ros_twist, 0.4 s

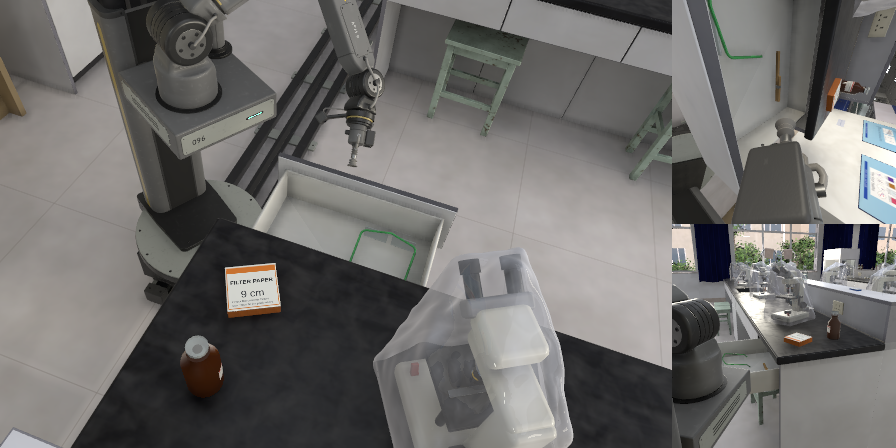R 467 192 200, 56 -61 -57, 50 -30 81, 40. Camera 1067 -474 1094, -43 46 -78, 64 76 9

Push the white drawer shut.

twist: {linear: {x: -0.046, y: 0.136, z: -0.109}, angular: {x: -0.19, y: -0.47, z: -0.45}}
gripper: {position: 0.040}
